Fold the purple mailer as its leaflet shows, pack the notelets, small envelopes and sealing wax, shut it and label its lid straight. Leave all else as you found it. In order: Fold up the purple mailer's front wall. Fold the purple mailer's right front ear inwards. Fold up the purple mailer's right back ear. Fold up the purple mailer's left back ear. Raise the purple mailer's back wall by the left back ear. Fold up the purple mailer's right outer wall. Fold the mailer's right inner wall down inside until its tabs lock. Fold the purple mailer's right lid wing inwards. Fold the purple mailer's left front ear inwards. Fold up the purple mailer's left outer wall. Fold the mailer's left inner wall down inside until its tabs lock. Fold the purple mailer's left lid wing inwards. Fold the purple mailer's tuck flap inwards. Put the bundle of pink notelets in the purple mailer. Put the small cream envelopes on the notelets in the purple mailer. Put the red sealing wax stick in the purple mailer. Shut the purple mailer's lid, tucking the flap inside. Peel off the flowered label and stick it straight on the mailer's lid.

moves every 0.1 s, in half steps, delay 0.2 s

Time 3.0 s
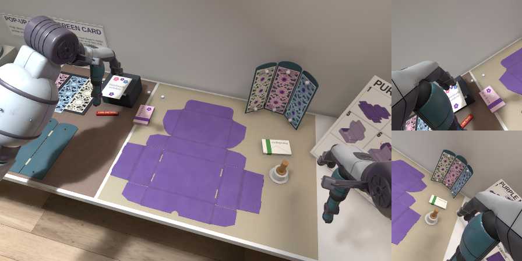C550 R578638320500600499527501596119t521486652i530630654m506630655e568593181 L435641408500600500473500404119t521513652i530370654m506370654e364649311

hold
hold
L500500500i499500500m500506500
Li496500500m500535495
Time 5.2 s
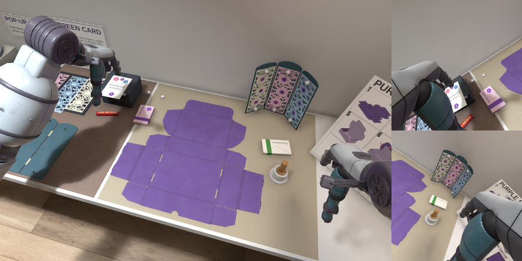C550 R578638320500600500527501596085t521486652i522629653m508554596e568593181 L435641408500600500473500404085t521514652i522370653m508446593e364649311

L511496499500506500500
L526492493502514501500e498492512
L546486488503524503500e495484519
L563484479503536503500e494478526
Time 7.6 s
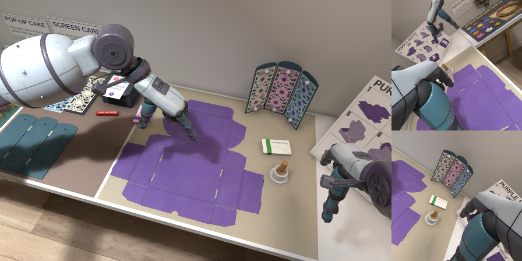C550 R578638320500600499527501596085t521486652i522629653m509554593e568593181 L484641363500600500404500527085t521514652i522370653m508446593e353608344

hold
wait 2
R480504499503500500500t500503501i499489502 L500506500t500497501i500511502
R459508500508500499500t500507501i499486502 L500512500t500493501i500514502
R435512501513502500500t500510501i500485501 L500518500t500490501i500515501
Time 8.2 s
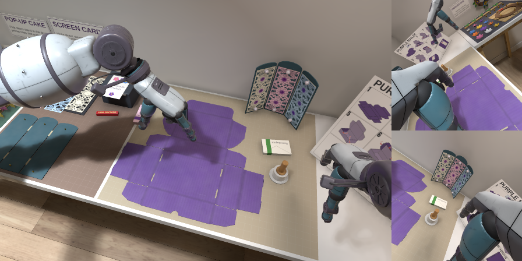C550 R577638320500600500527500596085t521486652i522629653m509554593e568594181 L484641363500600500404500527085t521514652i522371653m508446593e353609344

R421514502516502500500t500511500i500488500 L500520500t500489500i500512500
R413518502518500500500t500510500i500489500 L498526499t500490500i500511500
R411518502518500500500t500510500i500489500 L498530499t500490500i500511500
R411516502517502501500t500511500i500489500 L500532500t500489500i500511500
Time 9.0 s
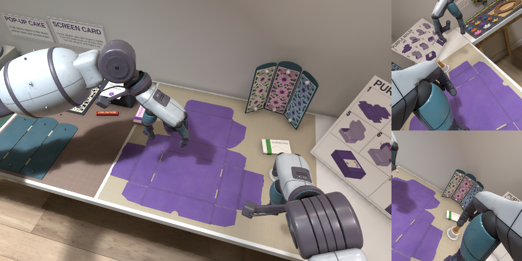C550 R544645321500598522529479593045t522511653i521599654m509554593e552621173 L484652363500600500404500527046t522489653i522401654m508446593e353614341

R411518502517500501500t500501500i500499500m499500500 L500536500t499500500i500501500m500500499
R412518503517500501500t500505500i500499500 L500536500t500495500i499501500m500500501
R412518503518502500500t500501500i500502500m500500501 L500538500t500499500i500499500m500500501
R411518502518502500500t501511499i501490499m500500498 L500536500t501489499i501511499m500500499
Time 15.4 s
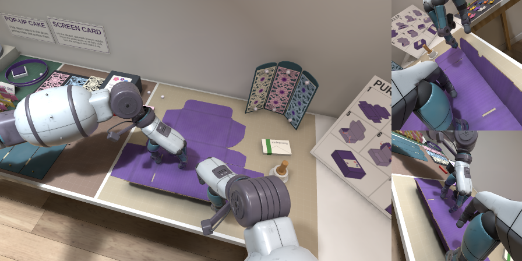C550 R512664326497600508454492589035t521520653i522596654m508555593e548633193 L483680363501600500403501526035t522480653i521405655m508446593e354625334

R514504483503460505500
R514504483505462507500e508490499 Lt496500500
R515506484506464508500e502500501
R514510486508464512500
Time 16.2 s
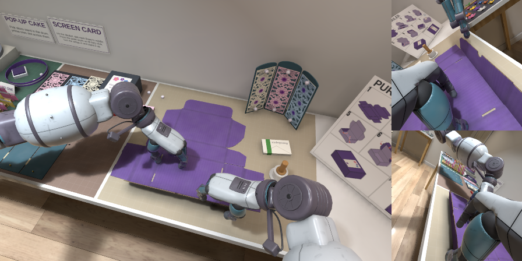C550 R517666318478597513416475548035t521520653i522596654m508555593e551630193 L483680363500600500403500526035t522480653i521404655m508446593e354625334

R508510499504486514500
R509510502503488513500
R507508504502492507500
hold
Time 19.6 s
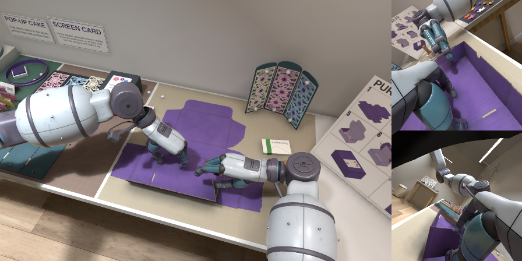C550 R511673342438577516426436519035t521520653i522596654m508555593e535645228 L484680363501600500404501527032t522478653i521405655m509446590e354625334

R465504474 Li500500499
R475504474 Lt500502500
R495502493
R516502518t501502499
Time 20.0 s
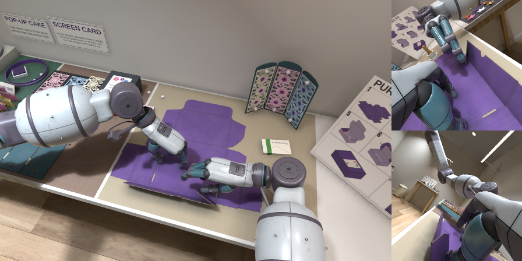C550 R502673337438577516425436519036t520519653i522596654m508555593e533648221 L484680363501600500404501527032t522477653i521404655m509446591e354625334

R545502537 Li500500501m500500501
R567504542t501500500
R577500548498500496500
R576496552498500493500
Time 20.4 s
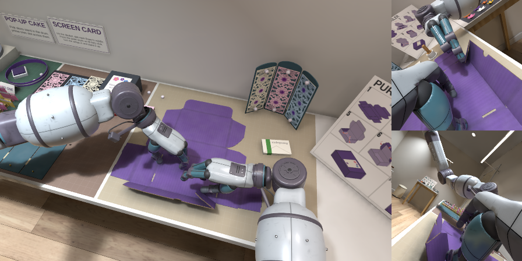C550 R507673340438576516426435519034t521521653i522596654m508555593e535645228 L484681363501600500404500527032t522478653i521404654m509446591e354625334

R580494557495500491500
R580494563492500491500
R579498570486500489500
R571502574480500486500
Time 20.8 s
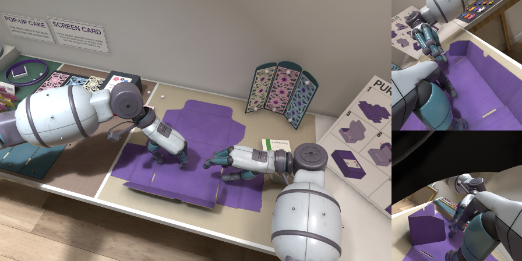C550 R526671352441579514423439520035t521520653i522596654m508555593e538637245 L484681363501600500404501527032t522478653i521405654m509446592e354625334

R564502570480500486500
R553504562482500488500
R534518538488500490500
R512532517
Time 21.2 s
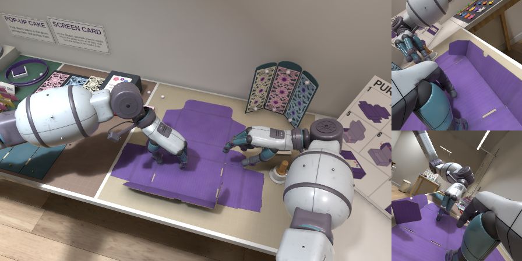C550 R538672364446584504420447526035t521520653i522596654m508555593e538621270 L484681363501600500404501527032t522478653i521405654m509446592e354625334

R500538503
R497530503
R489518507
R481510510
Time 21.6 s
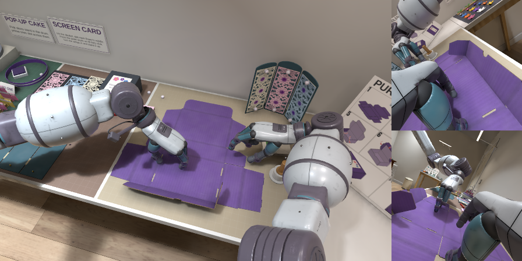C550 R541677367448586501418450528035t521520653i522596654m508555593e536618275 L484681363501600500404501527032t522478653i521405654m509446592e354625334

R482504509
R486504507
R491506505
Rt500505500
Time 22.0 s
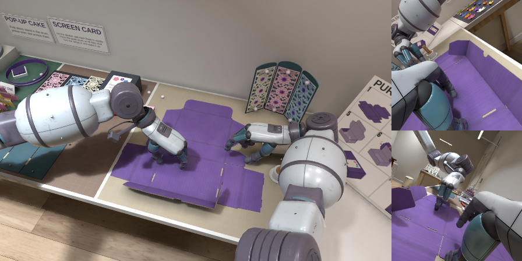C550 R538678368449586501418451529038t521516653i522596654m508555593e535620274 L484681363501600500404501527032t522478653i521405655m509446592e354625334

Rt500507500
Rt500508500
R495508503502500504500t500509499
R493502499513500500500t500510499e510516469
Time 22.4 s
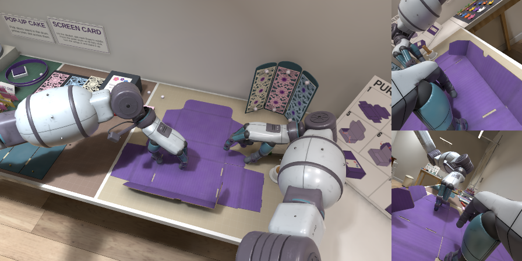C550 R538678368450586501417452529040t521515653i522596654m508555593e535620273 L484681363501600500404501527032t522478653i521405655m509446592e354625334

R491496492524500496500t500511499
R490492490532506495500t500512499
R486490491532514495500t501513499
R487488497525522497500t501514499
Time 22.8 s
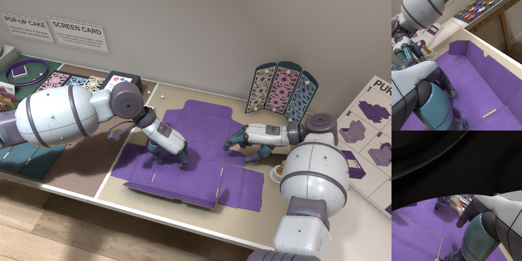C550 R537676367454588514416452523040t521515653i522596654m508555593e538626262 L484681363501600500404501527032t522478653i521405654m509446592e354625334

R486482504516524500500t502515499
R482480509507520498500t503516499
R474478513499512494500t503516499
R466478516490500490500t504516499
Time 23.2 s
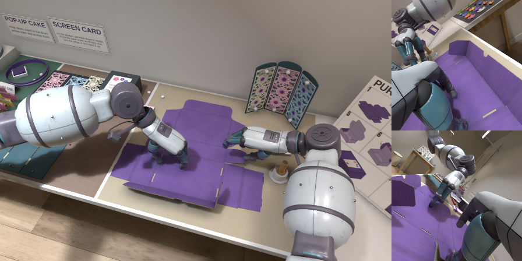C550 R536671367462587531417453530038t519516653i522596654m508555593e541633246 L484681363501600500404501527032t522478653i521405654m509446592e354625334

R458482520485492487500
R451488525482488488500t505514498
R447496524479484488500t504510499
R445504522479482488500t503503500e493476559
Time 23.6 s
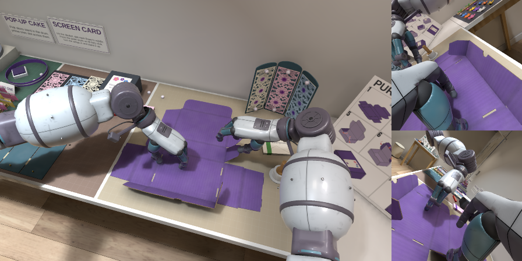C550 R529665369472594521411466532026t521528652i522596654m508555593e542630249 L484681363501600500404501527032t522478653i521405654m509446592e354625334

R451508519482482488500t502496501
R456512516486488491500t501493501
R457514514494494495500t501490501
R463520514499500502500t501490501
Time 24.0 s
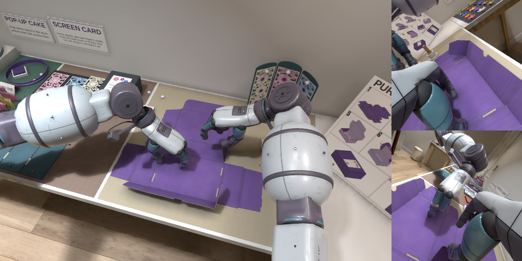C550 R518666372479598506406478525024t523531652i522596654m508555593e540626260 L484681363501600500404501527032t522478653i521405655m509446592e354625334

R470522512502500507500t500491501
R477526509504500514500t499492501
R482528509505500519500
R486532507503500515500t499496501
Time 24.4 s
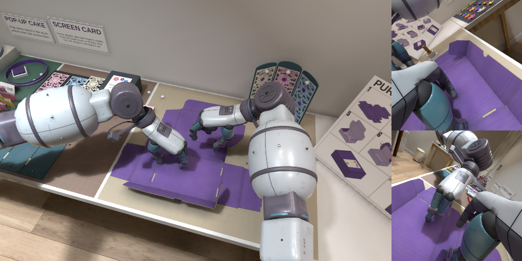C550 R511670374475597507406474524034t523520653i522596654m508555593e536629261 L484681363501600500404501527032t522478653i521405655m509446592e354625334

R489532507t499498500
R492528506t498499500
R496522505t498501500
R506498502
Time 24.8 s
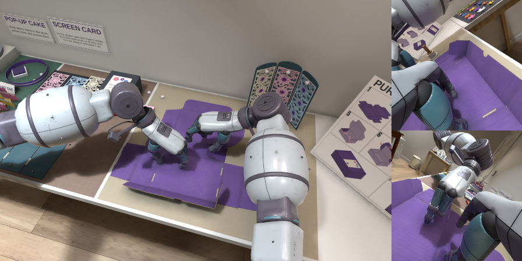C550 R508675375469595508408468523038t522517654i522596654m508555593e533632262 L484681363501600500404501527032t522478653i521405655m509446592e354625334

R516474500t499502500 L494530501
R529460493498500493500t500502500 L494516501t499502501i500499500
R538460482496500483500 L494498501m500500501
R519464461494500479500 L490474510497500497500
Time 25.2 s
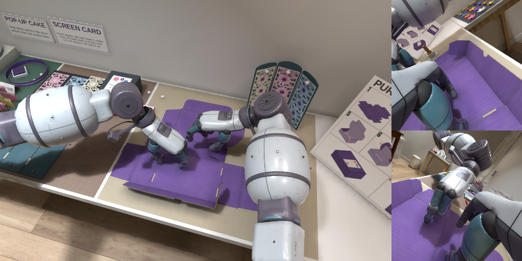C550 R511671374470595508408469524036t521518654i522596654m508555593e535630261 L483680363501600500404501527032t522477653i521404655m509446592e354625334

R484472438494500479500 L484452520495498491500t500502500m500500501
R459494417494500479500e537502427 L470456537488498480500
R453512409494500479500 L458474551484498472500
R454536414494500479500 L452488564480496468500
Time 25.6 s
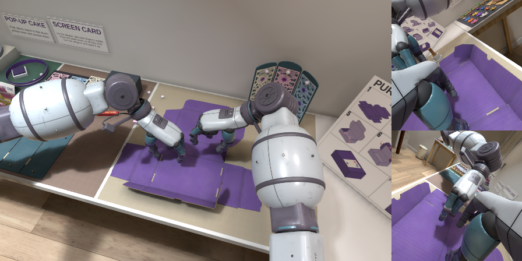C550 R510665363486599504404486525036t521519654i522596654m508555593e543628250 L481673367508600496404509526035t521480653i521404655m509446593e349624335

R458552425492500481500 L453490567479496465500
R472566449495500488500 L453492567481496466500
R488568477 L454494563481496469500e490518484
R497556495 L464504550483496473500e502514488
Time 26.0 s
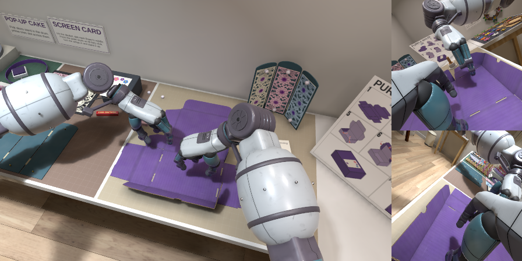C550 R503674347501600500403500525036t521519654i522596654m508555593e547631237 L471669380532593483408535520035t521480653i521404655m509446593e343629330

R501542498 L474520535488498480500
R502528501 L489534517
R500524500 L499540504
R501524498 L504538498
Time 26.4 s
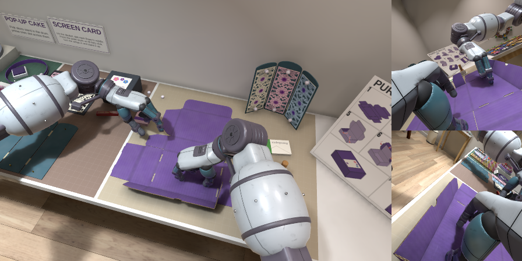C550 R502682346500600500403500525036t521519654i522596654m508555593e545633236 L466671388545586476415550515035t521480653i521404655m509446593e344632328

L506530499500500500500
Rt501502500i500500501 L513518500
L521508499
Rt501502499 L523504498
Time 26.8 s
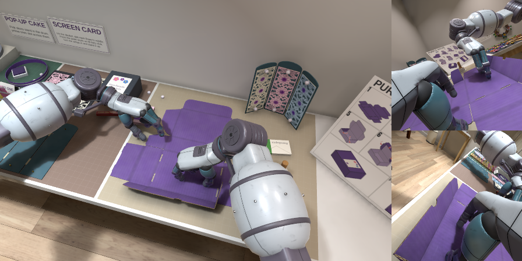C550 R502682346500600500403500525036t521519654i522596654m508555593e545633236 L467677387546586476415550515035t521480653i521404655m509446593e347634327

L518502497
L513504497
Rt501503500
Ri499501500 L507506501498500499500t501495500
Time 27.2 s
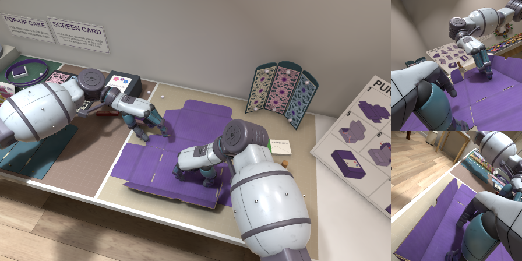C550 R502682346499600501403499525036t521518653i521595655m508555593e545633236 L470676387545586476414549515038t521484653i521404655m509446593e349633327

Rt501504500
L508504499500500497500t501494500
Ri500501501 L507500495509500495500
Rt502504501 L505492488523498491500t501492500
Rt502505501i500502501 L504488485532492490500t501491500
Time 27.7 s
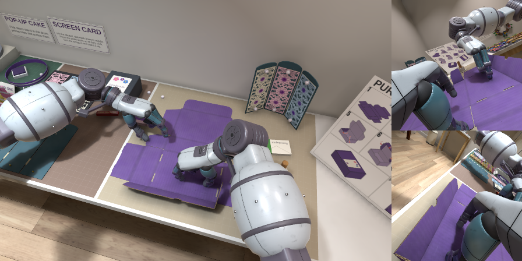C550 R502682346499600500403499525036t521519653i521596654m508555593e545633236 L470676386545587479414549517039t521485653i521404655m509446593e347634327

L506486487530486491500t501489500e444522470
L509484492524480493500t501489499e449516474
L514480496514476496500t501489499e460510480
L520476498507480501500t501488499e475498495
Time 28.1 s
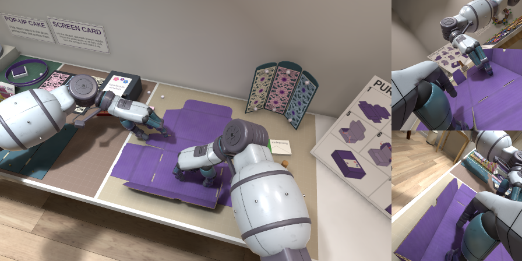C550 R502682346500600500403500525035t521519654i521596655m508555593e545633236 L470673385549587502414548519039t521484654i521404655m509446593e336638321

L527474499502488507500t502488499
Ri500502500 L538474498497500513500t502488499
Rt502505499 L547478497493508518500t502488499
L555482496492512522500
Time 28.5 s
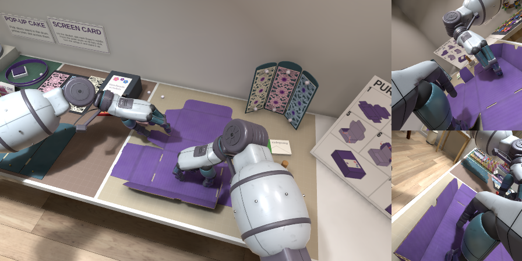C550 R502682346500600501403500525035t521519654i521596655m508555593e545633236 L474667385543590508410542512037t520482653i521404655m509446593e335634324

L556492494490516525500t502489499
L560502493487518523500t501493499
L559510491489518520500t501499500
Rt502503500 L552514491494512513500t500504501
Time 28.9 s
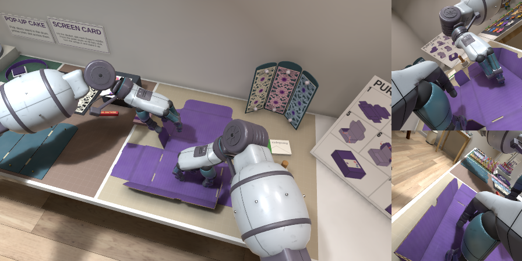C550 R502682346499600501403499525034t522521653i521597655m508555593e545633236 L484663383527596499406527520024t523469652i521404655m509446593e350625334

L545516493498506509500t500507501
Rt501502500i499500500 L538520492497502500500t499509501
L535518495498500493500t499508501
Rt501502500 L527524496497498485500t499507501e510520485
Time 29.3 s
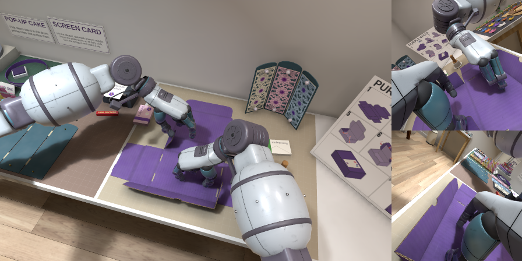C550 R502682346499600500403499525034t522521653i521597655m508555593e545633236 L493666380521598494406521525029t522474653i521404655m509446593e362622336

L520526498497500482500e504528480
Rt501501500 L514532499496500486500e506528479
L514532499498500493500
R500524500 L512524502
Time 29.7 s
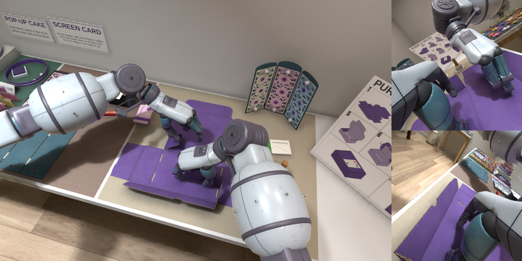C550 R502682346500600500403500525034t522520653i521596654m508555593e545633236 L498672379531595491408532524036t521481654i521404655m509446593e365627332

L506518502t500498500i500501500
Rt501501501i500501501 L495502509t500493500i500505500
L483488517
L471478520i501505500
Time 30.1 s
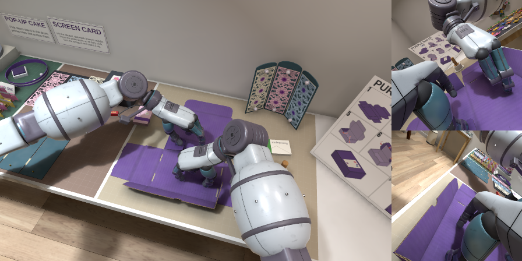C550 R502682346500600500403499525034t522520653i521596654m508555593e545633236 L499674379531595492408532524033t521479654i521405655m509446593e366628331

L463480516500500503500t500495499i501505500
L459486513501500506500i501505500
L459490513501500506500t500496500i500505500
L460498514501500506500t500497500i500504500
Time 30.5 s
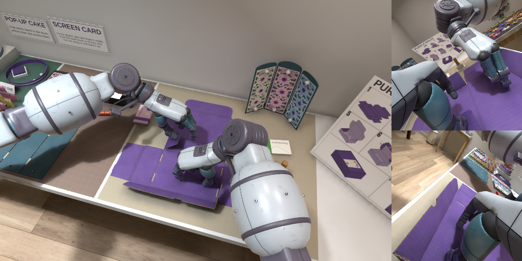C550 R502682346500600500403500525034t522520654i521595655m508555593e545633236 L490669382529595493408530524022t522471653i523412655m509446593e360626333

L464504512501500506500t500497500i500504500
Rt500501500 L471508510t500496500i501505500e478492505
Ri499502500 L478510508499500504500
L482510509t500496500i501504500
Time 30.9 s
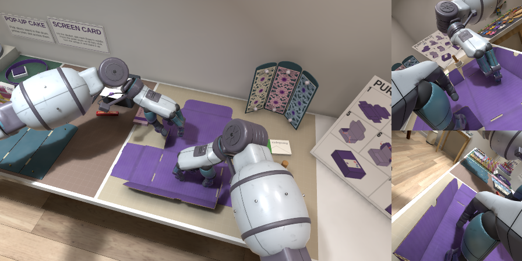C550 R502682346500600500403500525034t522520654i521595655m508555593e545633236 L483669384527596493407527524017t522469653i523416655m509446593e354625334

L486510507t500496500i500504500
L491508505i500504500
Rt501500500i500502500 L493506505t500496500i500504500
Ri500503500 L495506503t499496500i500504500
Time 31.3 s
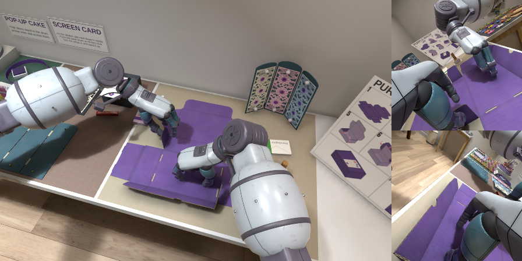C550 R502682346500600500403500525034t522520653i521596655m508555593e545633236 L479670385525596493406526524010t522464653i524421655m509446593e351625334

Rt500500499 L496506505t499496500i500504500
Lt500496500i501504500
L500504503t500496500i500505500
Lt500496500i500505500
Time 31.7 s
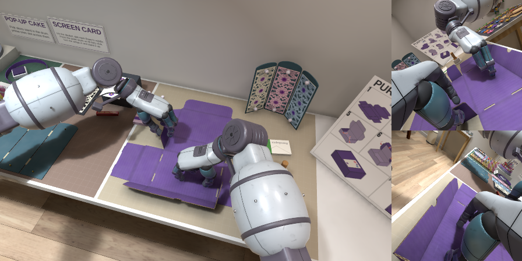C550 R502682346499600500403499525035t522520653i521596654m508555593e545633236 L478670385525596493406526524003t521459653i524426655m509446593e351625334

Rt500500501 Lt500496500i500505500
Lt500495500i501505500
Lt500495500i501505500
L502504504t500495500
